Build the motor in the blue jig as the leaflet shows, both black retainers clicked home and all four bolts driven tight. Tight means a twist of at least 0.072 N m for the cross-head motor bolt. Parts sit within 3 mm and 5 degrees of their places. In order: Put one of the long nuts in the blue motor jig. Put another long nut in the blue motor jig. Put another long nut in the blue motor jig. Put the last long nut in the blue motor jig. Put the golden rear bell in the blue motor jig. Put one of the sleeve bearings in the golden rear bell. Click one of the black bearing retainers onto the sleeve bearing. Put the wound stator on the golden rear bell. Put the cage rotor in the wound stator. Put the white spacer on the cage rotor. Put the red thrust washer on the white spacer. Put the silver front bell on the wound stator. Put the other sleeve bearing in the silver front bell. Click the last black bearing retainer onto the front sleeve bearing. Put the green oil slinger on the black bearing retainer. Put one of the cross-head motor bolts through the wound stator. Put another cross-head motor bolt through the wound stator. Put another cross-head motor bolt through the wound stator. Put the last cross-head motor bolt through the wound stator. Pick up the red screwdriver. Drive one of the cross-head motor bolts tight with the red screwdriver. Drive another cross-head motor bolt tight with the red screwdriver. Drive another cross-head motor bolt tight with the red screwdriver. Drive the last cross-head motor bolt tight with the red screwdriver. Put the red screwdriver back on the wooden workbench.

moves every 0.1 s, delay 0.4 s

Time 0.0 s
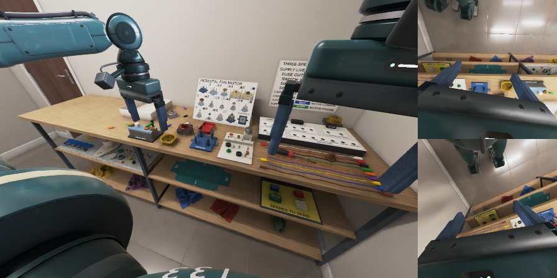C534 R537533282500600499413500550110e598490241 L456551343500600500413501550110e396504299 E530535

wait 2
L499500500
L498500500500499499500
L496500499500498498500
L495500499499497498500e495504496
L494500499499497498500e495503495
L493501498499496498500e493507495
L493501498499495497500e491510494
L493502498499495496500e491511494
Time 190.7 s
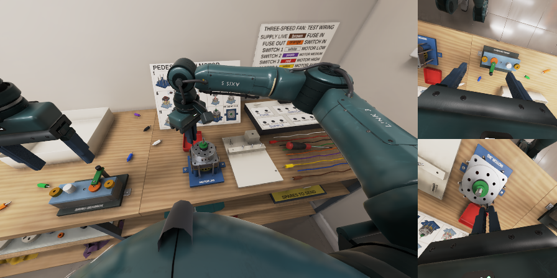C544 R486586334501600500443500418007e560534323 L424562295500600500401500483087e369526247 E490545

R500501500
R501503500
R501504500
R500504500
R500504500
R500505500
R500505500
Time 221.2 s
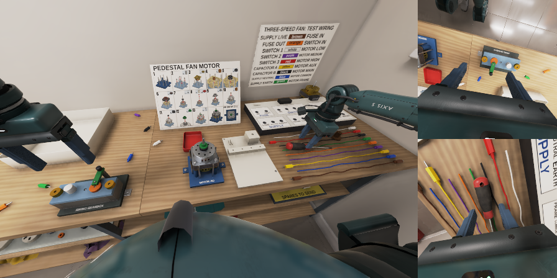C544 R603608354494600500499500600050e624536283 L424562295500600500401500483087e369527247 E490545

hold
R499505498500502500500
R497511497500503500500
R498516498
R499517500
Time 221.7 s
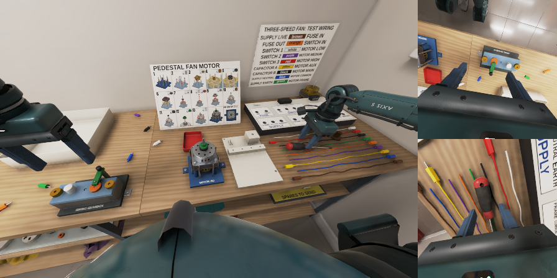C544 R603608354494600500499500600050e624536283 L424562295500600500401500483087e369527247 E490545

R500511500e498499504
hold
R500500500
R500501500500500500460
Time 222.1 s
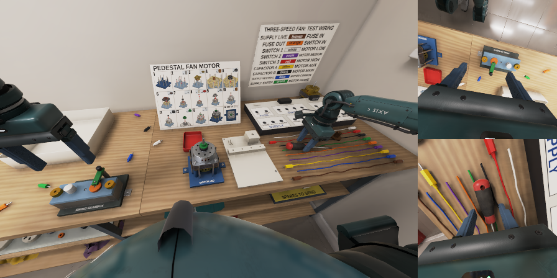C544 R602614353494600500501500600050e624538283 L424562295500600500401500483087e369527247 E490545

R500500500500500500460
R500500500500500500460
R500500500500500500460
hold
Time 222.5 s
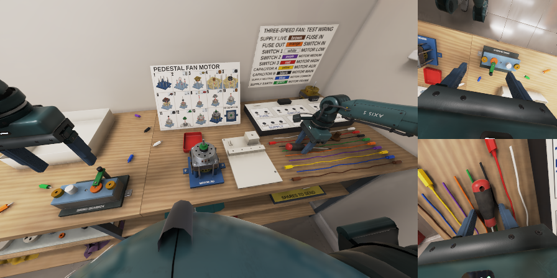C544 R602616353494600500501500600049e623538284 L424564295500600500401500483087e369527246 E490545

R500500500
hold
hold
R496483498500500501500
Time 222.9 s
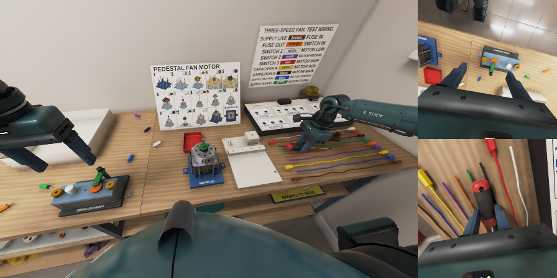C544 R602616353494600500501500600031e623538284 L424563295500600500401500483087e369527246 E490545

R491466495500500504500
R480459490500499510500
R469461485500498516500
R462464481500497519500
R458466479500497522500 L502499500500500500462
R455469477499497523500 L515492502
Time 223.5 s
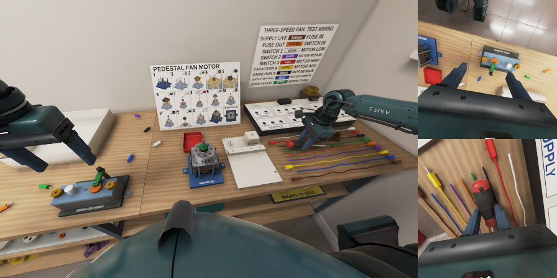C544 R599607352490599500501500600031e626536280 L424563295500600500401500483087e369527246 E490545

R454472476499497524500 L530484504
R454474476498497525500 L541481506
R454474476498497525500 L547482507500499500500
R453474476498497525500 L549483508
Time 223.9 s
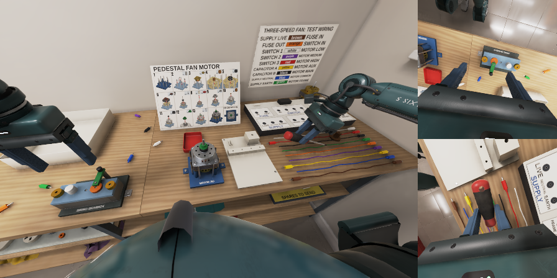C544 R582591343461592500497499600031e629536272 L425563295500600500401500483080e370526249 E490545

R452474475498497525500 L550483507
R453474475498497525500 L550483507e536477533
R454474475498497525500 L549484507e539477529
R454474475497497526500 L549484507e541479527
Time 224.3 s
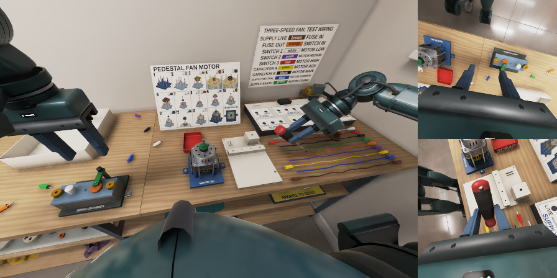C544 R562580332431572495493500600031e631538266 L443555298500600500402500482049e380517267 E490545

R454474475497497526500 L550484507500499499500
R455475475496497525500 L549484508
R456477475496497524500e497500514 L549485507
R456487480497498519500e493498523 L550485507500500500500e525490510
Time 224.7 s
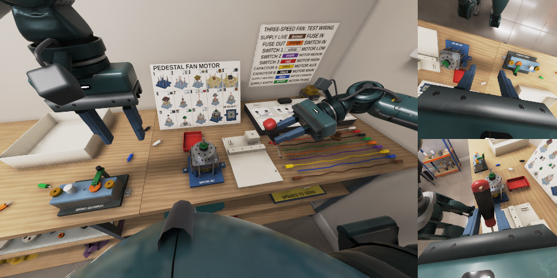C544 R542567321410542490489500599031e631538264 L465547301500600500402500482049e397506280 E490545

R457498485498499513500 L549486507e548487511
R460502490 L545488507e547489508
R466502494 L538491506500500500500
R477501496 L522498503
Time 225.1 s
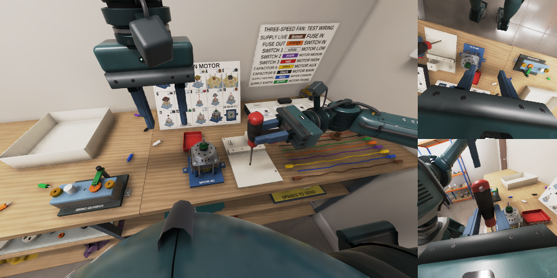C544 R522557311402507484484500599031e630539270 L487540304500600500402500481049e417500289 E490545

R487501498 L507503501
hold
hold
L500500500
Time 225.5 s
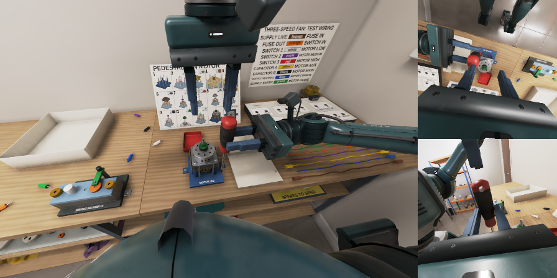C544 R507557306401500483483500599031e625539282 L505536307500600500402500481049e433496291 E490545

hold
R499500500
hold
R500500500500500501500
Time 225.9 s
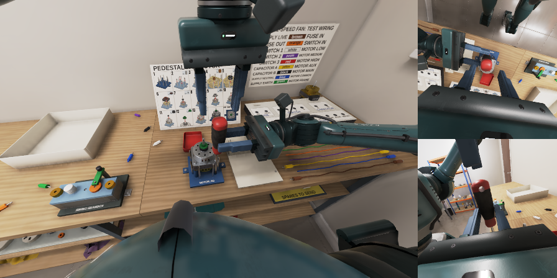C544 R505557306401500484484500599031e624539282 L506536307500600500402500481049e433497291 E490545

hold
hold
hold
hold
hold
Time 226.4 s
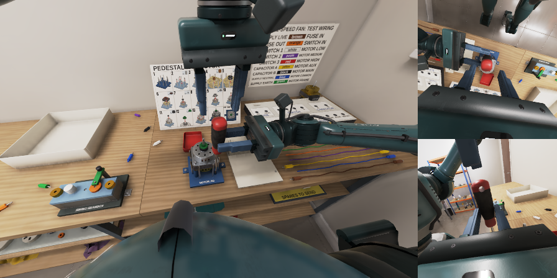C544 R505557306401499484484500599031e624539283 L506536307500600500402500481049e433497291 E490545

L501508502
L502516503
L502524502
L501528500
L500529500
L500526500
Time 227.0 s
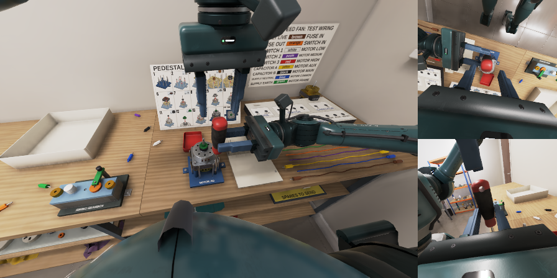C544 R505557306401499484484500599031e624539283 L506540308500600500402500481049e433498292 E490545

L500519500e498505502
L500511500
L500505500
hold
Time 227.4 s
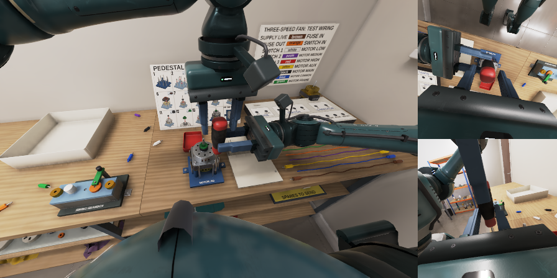C544 R505557306401499484484500599031e624539283 L506552308500600500402500481049e432504295 E490545

L500500500
L500499499500500500460
L500499499500500500460
L500500500500500500460
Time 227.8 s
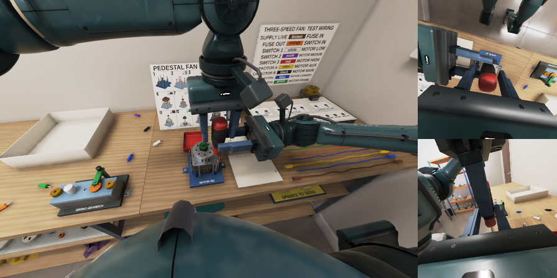C544 R505557306401499484484500599031e624539283 L506555308500600500402500481049e432504295 E490545

L500500500500500500461
hold
L500500500
hold
hold
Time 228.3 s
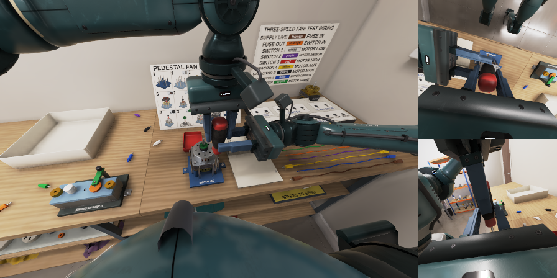C544 R505557306401499484484500599031e624539283 L506555307500600500402500481029e432504295 E490545

R500500500500500500517
hold
hold
hold
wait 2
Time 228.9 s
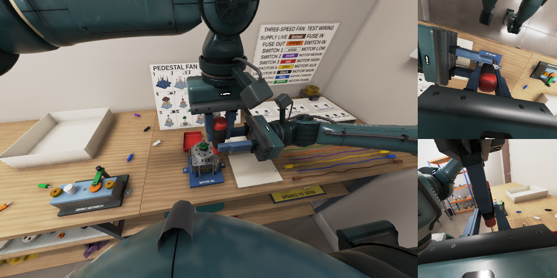C544 R505557306401499484484500599038e624539283 L506555307500600500402500481029e432504295 E490545

R508500501
R522500504
R534500506
R540501506
R542501506
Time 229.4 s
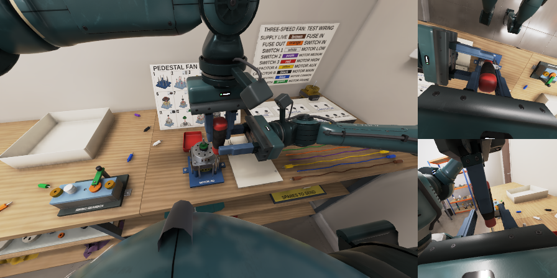C544 R505557306401499484484500599048e625539281 L506555307500600500402500481029e432504295 E490545

R542500506
R539500506
R536500506
R526500505
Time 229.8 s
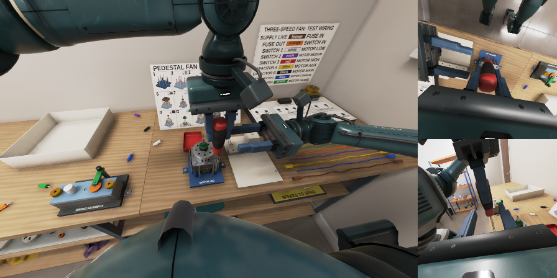C544 R520557309401499484484500599048e630539269 L506555307500600500402500481029e432504295 E490545

R512500502
hold
hold
hold
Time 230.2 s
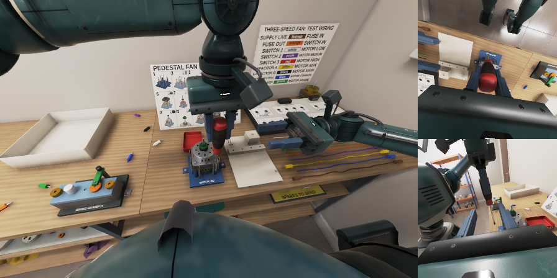C544 R536557311401499484484500599048e632539260 L506555307500600500402500481029e432504295 E490545

hold
hold
R500500500500500499500
hold
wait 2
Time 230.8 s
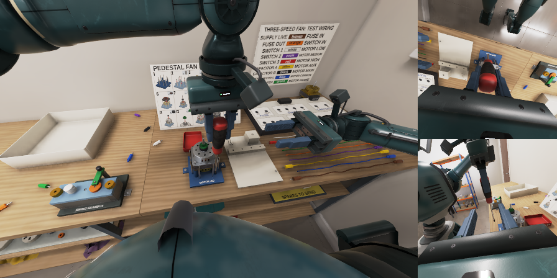C544 R538557312401499484484500599048e632539260 L506555307500600500402500481029e432504295 E490545

L500494500
L499487501500498500500
L495483504500487500500
L488482509499474500500
L480488514499469500500
